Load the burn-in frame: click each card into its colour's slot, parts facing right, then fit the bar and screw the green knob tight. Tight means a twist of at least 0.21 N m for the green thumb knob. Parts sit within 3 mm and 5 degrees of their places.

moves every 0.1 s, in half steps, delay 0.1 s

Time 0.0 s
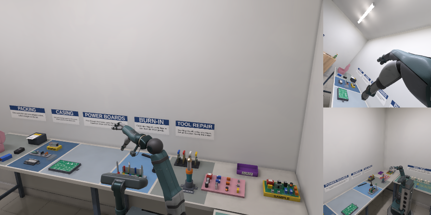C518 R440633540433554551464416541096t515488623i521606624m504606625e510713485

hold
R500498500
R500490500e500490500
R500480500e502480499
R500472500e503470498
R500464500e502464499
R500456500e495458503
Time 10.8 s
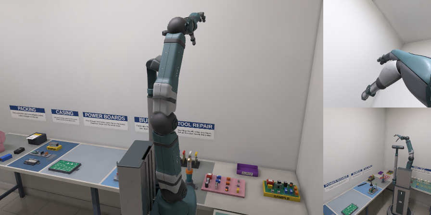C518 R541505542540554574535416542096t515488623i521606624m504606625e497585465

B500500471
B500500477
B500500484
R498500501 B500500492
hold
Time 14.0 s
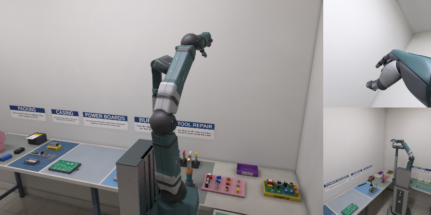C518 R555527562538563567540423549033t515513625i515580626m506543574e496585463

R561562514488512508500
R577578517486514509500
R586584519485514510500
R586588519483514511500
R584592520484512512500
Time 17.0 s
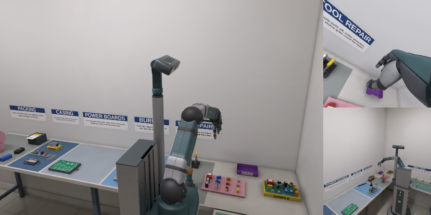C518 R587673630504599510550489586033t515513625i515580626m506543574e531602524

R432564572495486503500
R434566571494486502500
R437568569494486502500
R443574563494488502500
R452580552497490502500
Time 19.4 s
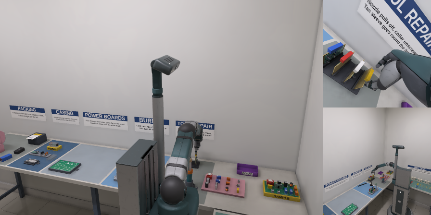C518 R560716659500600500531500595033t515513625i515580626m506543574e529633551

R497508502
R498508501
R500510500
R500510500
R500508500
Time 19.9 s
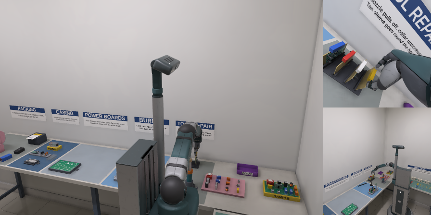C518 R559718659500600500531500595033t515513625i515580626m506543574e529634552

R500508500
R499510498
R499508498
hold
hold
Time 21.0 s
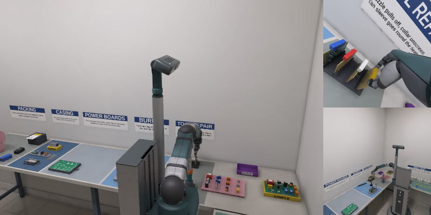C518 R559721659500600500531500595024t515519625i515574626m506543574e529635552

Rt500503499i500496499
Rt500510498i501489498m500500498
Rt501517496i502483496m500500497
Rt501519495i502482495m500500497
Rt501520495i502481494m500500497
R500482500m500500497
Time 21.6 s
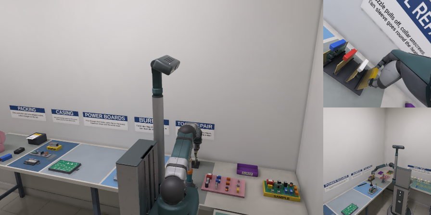C518 R559721659500600500531500595021t515521624i515571626m506543572e529635552

R500462500i503481495m500500497
R499440498m500500497
R499426498
R502410499m500500497
R501398497
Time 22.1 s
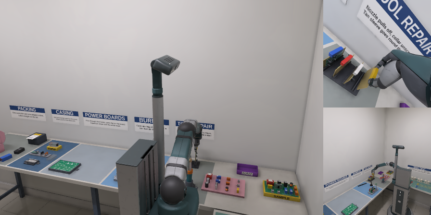C518 R559710659500600500531500595020t515522624i516571625m506544567e528630550

R503400479t502519496m500500497
R505412456499500498500
R510438434499502498500
R511466420499502498500m500501499
R512488421499502498500
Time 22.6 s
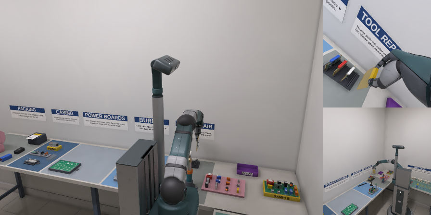C518 R561687651501600501531499595021t515522624i516571625m506544564e527615540

R510496434499502498500
R507500455
R504500473
R503500486
R503500493498500501500
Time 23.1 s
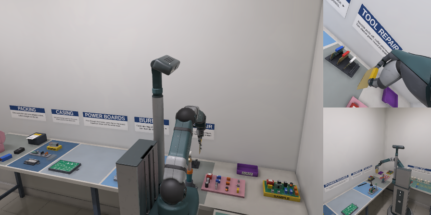C518 R562685636502600500533499594021t515522624i516571625m506545563e525604530

R502500499t503520495
hold
R498500501500500500500
B497500499
B490500499
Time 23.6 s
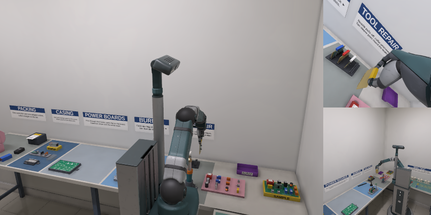C518 R563685636502600499533500594021t516522624i516571625m506545563e525604529

B481500500
B472500500
B463500500
B456500500
B449500500
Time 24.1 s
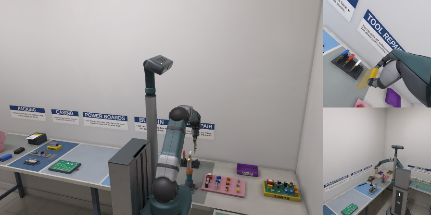C518 R552685639502600499533500594021t516522624i516571625m506545563e515604533

B443500500
B438500500
B434500500
B431500500
B429500500
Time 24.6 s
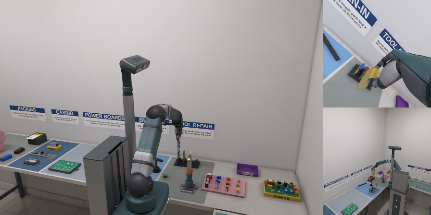C518 R523685650502600499533500594021t516522624i516571625m506545563e486604543

B428500500
B428500500
B429500500
B432500500
B435500500
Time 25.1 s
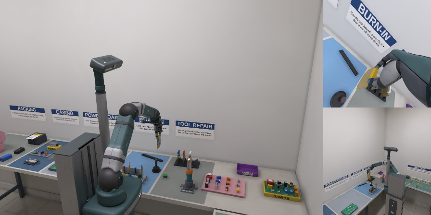C518 R487685662502600499533500594021t516522624i516571625m506545563e450604556

B440500500
B445500500
B452500500
B459500500
B467500500
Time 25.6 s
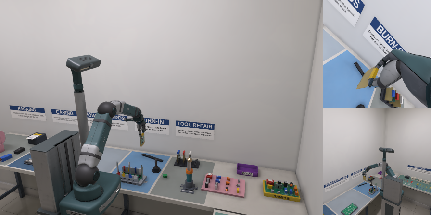C518 R460685672502600499533500594021t516522624i516571625m506545563e421604567

B475500500
B484500500
B492500500
hold
hold
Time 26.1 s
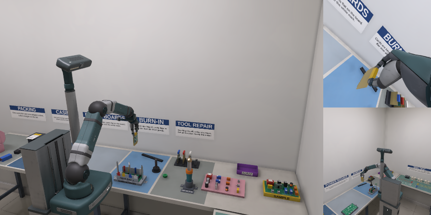C518 R447685677502600499533500594021t516522624i516571625m506545563e410604571

hold
hold
R495500477
R491500452
R483498425
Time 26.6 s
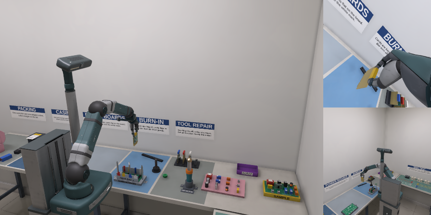C518 R447686675502600499533500594021t516522624i516571625m506545563e409603569

R479500411500502500500
R478502402
R477502401497502499500
R476502399
R479502400497502499500
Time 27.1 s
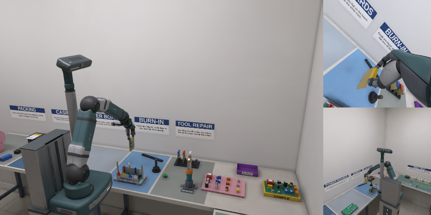C518 R442686652503600500535499594021t516522624i516571625m506545563e404592552

R479500400
R478504402497502499500
R481520410497504499500
R484538427
R492552458
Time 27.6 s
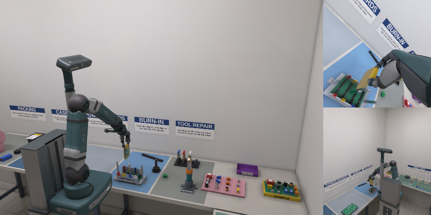C518 R436688627504600499537500593021t516522624i516571625m506545563e396585533

R499556487
R502544499
R500528500
hold
R500502500
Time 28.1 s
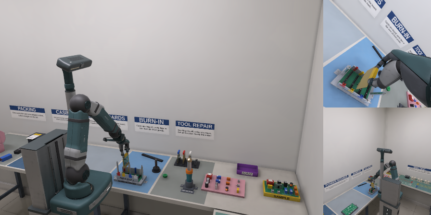C518 R435700621504600498537500593021t516522624i516571625m506545563e398586536

hold
R500500500
hold
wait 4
R498516501499498498500
R497532502499496498500
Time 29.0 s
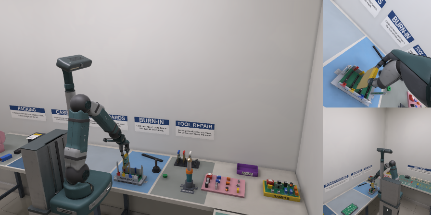C518 R434700621504600498537500593021t516522624i516571625m506545563e398586537

R497538502499496498500
R497536499
R499528498
R500518500
hold
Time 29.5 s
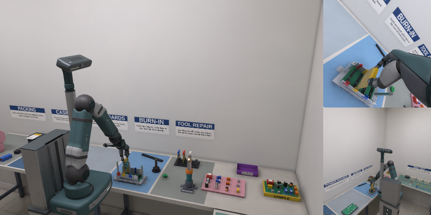C518 R434709622505600497535501594021t516522624i516571625m506545563e401588543

hold
R501502497
hold
R501506497
R502522499500500500500
R502540499
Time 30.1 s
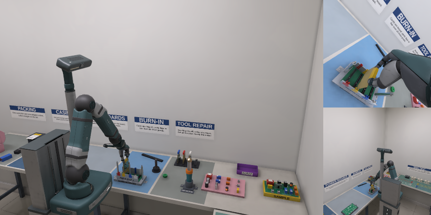C518 R434709622505600498535500594021t516522624i516571625m506545563e402588544

R502544499
R502544499
R502536499
R501530497
Rt501519496
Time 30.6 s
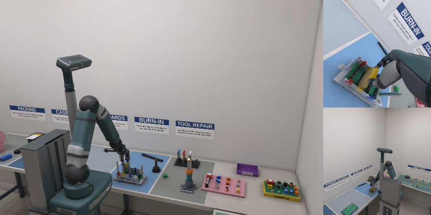C518 R434718622505600498535500594021t516522624i516571625m506545563e405591551

hold
R501512497
R501504497
hold
hold
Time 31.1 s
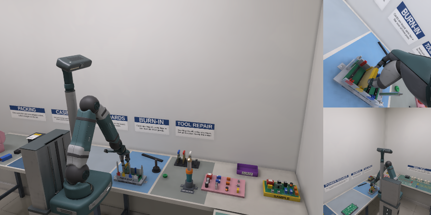C518 R434718622505600498535500594021t515521624i516570625m506545563e405591551

R500500500500500500500
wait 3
Rt501517496i501484496
Rt500507499i500493499
Rt500499500i500501500
Rt500497500i501503500
Rt500496500i501505500
Rt500492500i500509500m500499504
Rt500494500i499509500m500500506
Rt500497500i499508500m500500506
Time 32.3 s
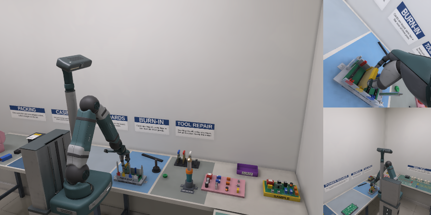C518 R434718622505600498535500594027t515517624i516574625m506545563e405591551

Ri499505500m500500506
Rm500499505
R500498500
R500480500i500498500m500500502
R503458501i500497500
